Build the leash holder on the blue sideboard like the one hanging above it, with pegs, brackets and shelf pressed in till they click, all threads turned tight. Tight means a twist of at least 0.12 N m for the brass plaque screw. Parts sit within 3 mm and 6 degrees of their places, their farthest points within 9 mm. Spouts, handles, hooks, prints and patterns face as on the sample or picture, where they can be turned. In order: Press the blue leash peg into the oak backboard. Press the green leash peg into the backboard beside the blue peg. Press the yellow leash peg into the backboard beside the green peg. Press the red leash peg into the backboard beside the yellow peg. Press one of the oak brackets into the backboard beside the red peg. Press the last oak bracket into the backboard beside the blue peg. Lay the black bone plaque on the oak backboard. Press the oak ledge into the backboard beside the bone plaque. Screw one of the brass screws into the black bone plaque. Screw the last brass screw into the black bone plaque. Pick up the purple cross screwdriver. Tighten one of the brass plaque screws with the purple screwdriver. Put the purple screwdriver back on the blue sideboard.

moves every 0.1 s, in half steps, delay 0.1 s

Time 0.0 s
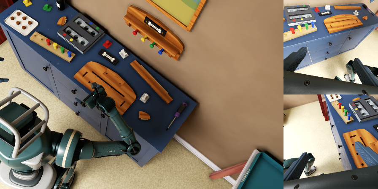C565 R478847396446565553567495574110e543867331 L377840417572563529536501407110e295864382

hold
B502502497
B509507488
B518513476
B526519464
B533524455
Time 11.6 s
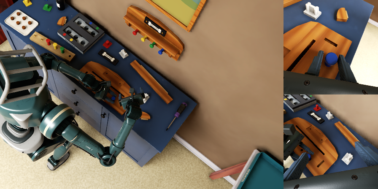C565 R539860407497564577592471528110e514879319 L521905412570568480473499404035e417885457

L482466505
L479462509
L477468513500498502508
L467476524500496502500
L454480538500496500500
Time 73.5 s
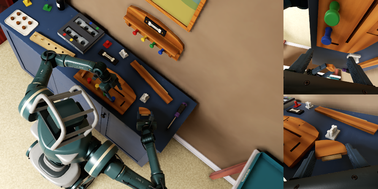C565 R566897391497548588599493507069e577854271 L522892415548581467557500582080e425865450

R466432530525484487500e505500512 L498458502493498512460
R460434538527484487500 L498438508489496517468
R456438542527484485500 L499424512485494525500
R452444543527486485500 L503416520484494529500
R447446547529486486500e500564542 L504412528484492529500
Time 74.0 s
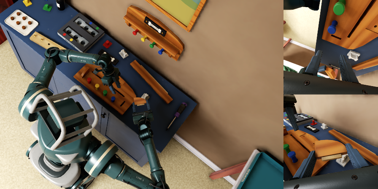C565 R555879401488527595595477519069e578856275 L522876417536584460552518584036e431857451

R447450547529488486500e491580550 L506416534486492529500
R447454549529492484500e483592557 L508418540486494531500e553428489
R445458549529492484500e473596563 L510428545486494531500e547416485
R445460549529494484500e464594568 L509434547488492527500e545412478
R447464545529496486500e456584568 L510446543491494524500e541428474
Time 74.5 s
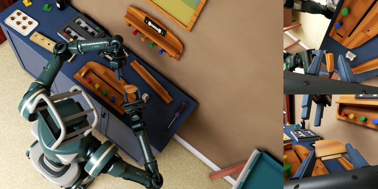C565 R540865415480503598588457519069e575879290 L524854428514585449538543582035e445838449

R452468541527496487500e452574563 L510458537493494518500e542444472
R460474534523496489500e457556554 L509474527495496512500e533462476
R468480528517498491500e464542544 L507484518497498510500e527476479
R477484521512500493500 L505494512498498508500e521482483
R483490513508500496500 L506502506500498506500
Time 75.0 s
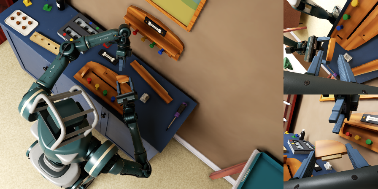C565 R528858425476484596582444511069e564897306 L526845435504583445528552581035e456824442

R492496506504500498500
R498498502
hold
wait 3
L500500502
hold
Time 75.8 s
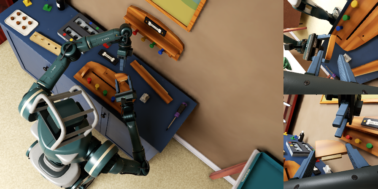C565 R527857426476482595582443509069e561899309 L526845436503583445527553581035e458822441

L502500500
hold
hold
hold
L503516488498502500500e496502504
L503530474496504502500e494504506
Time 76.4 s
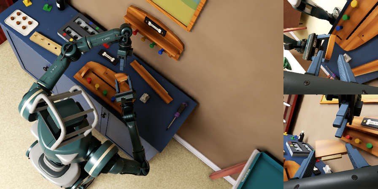C565 R527857426476482595582443509069e561899309 L526845436503583445527553581035e458822440

L504536470498504502500e490506507
L501534474e485502509
L499534478e486496507
L499530482e488494505
L501516490e494498504
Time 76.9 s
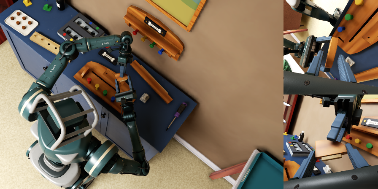C565 R527857426476482595582443509069e561899309 L527855429501583444528554579035e455823442

L500504496e498500502
Le500498500
L500500500500500500465
hold
hold
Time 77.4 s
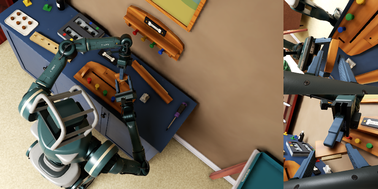C565 R527857426476482595582443509069e561899309 L527857428501583444528554579035e454822443

hold
hold
hold
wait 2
R500500500500500500521
hold
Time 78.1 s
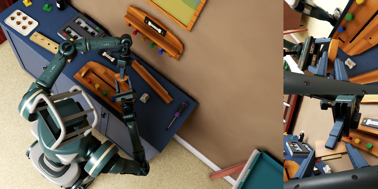C565 R527857426476482595582443509069e561899309 L527857428501583444528554580014e454822443

hold
hold
hold
hold
R503502490e497504488
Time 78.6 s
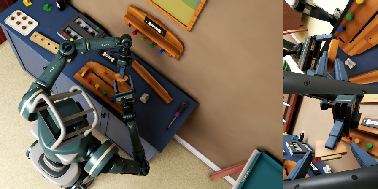C565 R527857426476482595582443509090e561899309 L527857427501583444528554579014e454822443

R506506470e494506468
R510508457e495504450
R513508455e497500446
R514506461496500498500e501494454 L502502498502504496500
R516502471490502497500e506488468 L502510492507512490500
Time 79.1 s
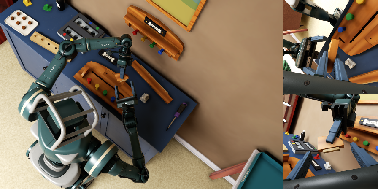C565 R529858417476482596582443510090e560899299 L527857427501583444529554579014e454822443

R525498477482502499500e523474477 L503516486511518485500
R543498482474502499500e545450478 L503522482515522481500
R557502485468504496500e557428479 L505524482517524481500
R563504487464504496500 L505522482517526481500
R567506490464506496500 L505524482519528481500
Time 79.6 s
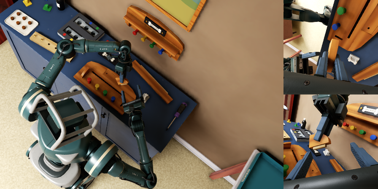C565 R540859411479505598580444521090e569888292 L528862423505589454551537578014e452822444

R567506492464508496500 L505524482519528483500
R566508494464508496500 L505524482519528483500
R568508494464508494500 L505524482519528483500
R569508492464508494500 L505524484519528485500
R567508492464508494500 L505526484519528487500
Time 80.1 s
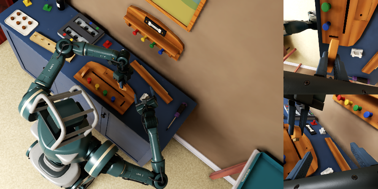C565 R559861409487539591580450533090e579870291 L530869418510595470575513565014e451822444

R561506491468508494500 L503526484519528487500
R553506491472508496500 L503526486521530489500
R540504492478508497500 L503526486521530489500
R530502494484506497500 L505526486521530489500
R518502495490504497500 L505528486521528491500
